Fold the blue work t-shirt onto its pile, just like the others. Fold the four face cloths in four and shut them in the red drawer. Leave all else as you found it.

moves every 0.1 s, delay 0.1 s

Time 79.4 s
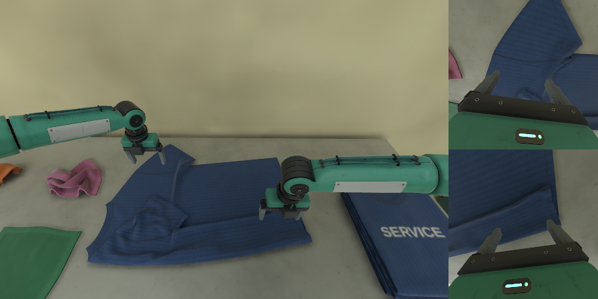C546 R547651318500600500600500498100e636577295 L429646372500600501600500498100e370564306 E500546

hold
hold
L500499499
hold
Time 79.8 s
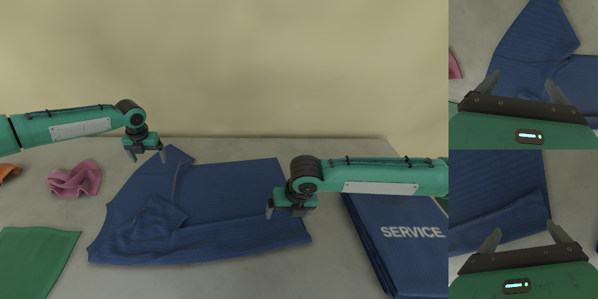C546 R548651319500600500600500498100e636577295 L429646373500600500600500498100e370564306 E500546

R500499499500499500500 L513498499
R499499500 L533499499500499500500
R499500501500498500500 L550500500
R500500502 L554500500500499500500e533503525
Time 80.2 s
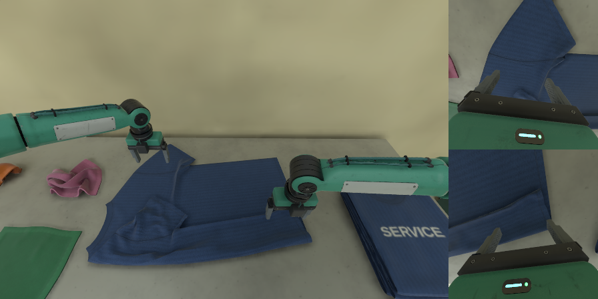C546 R548651319500600500600500499100e636577295 L435646373500600500600500499100e373565309 E500546

R500500501500499500500 L553500500500498500500e533501523
R499500500500499500500 L550499499e536502523
R499500500500498500500 L548500499500499500500e535505520
R499500501 L547500499500499500500e535505518
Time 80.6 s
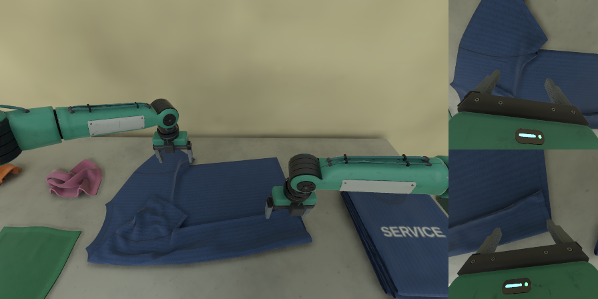C546 R548651319500600500600500501100e635576296 L457646373499600500600501501100e386565318 E500546

R499502501500499500500 L545502499e536505517
R499502501500499500500 L544501499500499499500
R499501500500498500500 L543501499500498499500
R499501500 L542501498
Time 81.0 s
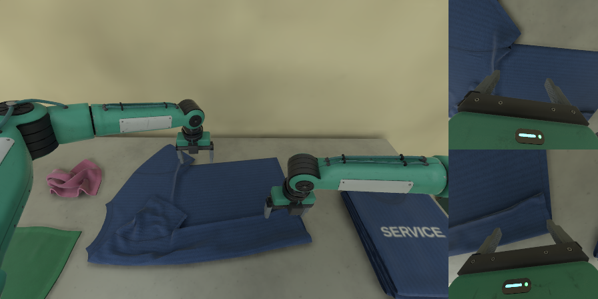C546 R547652320500600500600500503100e635577296 L478647373500600500600500503100e404568326 E500546

R499502500500498500500 L540501499501499500500
R499502500 L539502499501499500500e536504509
R499502500500499500500 L537502499500498500500e536502508
R499502500501499500500 L536502499
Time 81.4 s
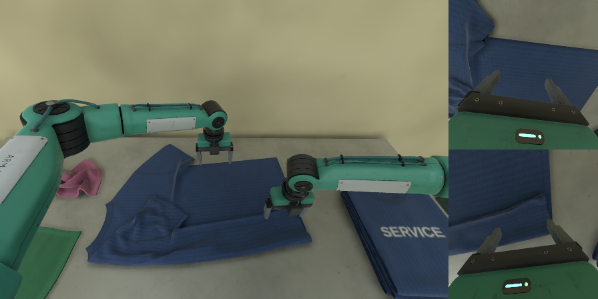C546 R547653321500600500600500505100e634577296 L495648372500600500600500505100e419570329 E500546

R499503500501498500500 L534503498500499500500
R499502500500498500500 L533503498500499499500
R499503499 L532503499500498499500
R498503499500499500500 L531503499
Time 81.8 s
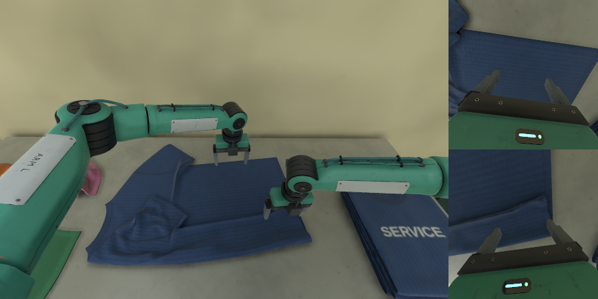C546 R547654321500600500600500508100e634578297 L508649372500600499600501507100e428571330 E500546

R498504500500498500500 L530503498501499500500
R499504500 L528504498501499500500e531504499
R499504499500499500500 L527504499500498500500e530503497
R499503499500499500500 L526504499
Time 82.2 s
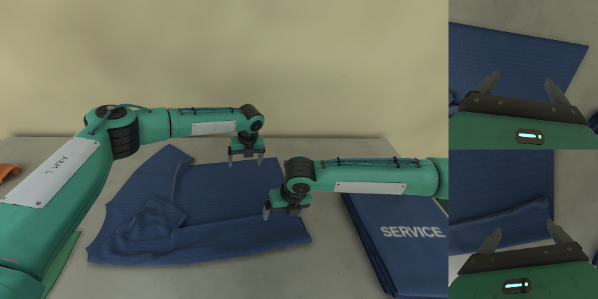C546 R547656321500600500600500509100e633579297 L521651372500600500600500509100e441574330 E500546

R499504499 L525506499
R499506499501499500500 L523510498
R499509499 L521515497
R499512499 L520520496
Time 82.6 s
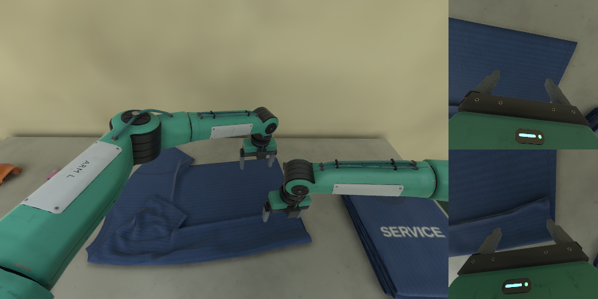C546 R547658321500600500599500511100e633580297 L532654372499600499599501510100e453577329 E500546

R499514499 L518523497
R500515499 L517526496
R500512499500500499500 L512521497
L506510497
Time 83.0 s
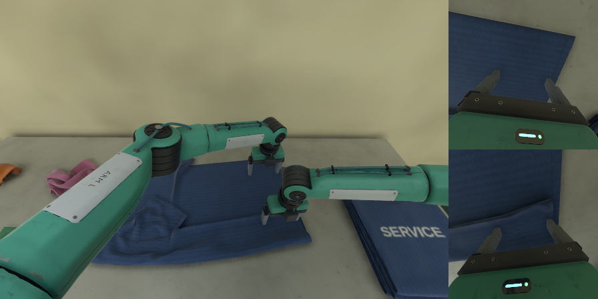C546 R547665321500600500599500511100e632584297 L541666371499600499600501510100e466585324 E500546

R498500499500500500500 L500501499501499499500
hold
hold
hold
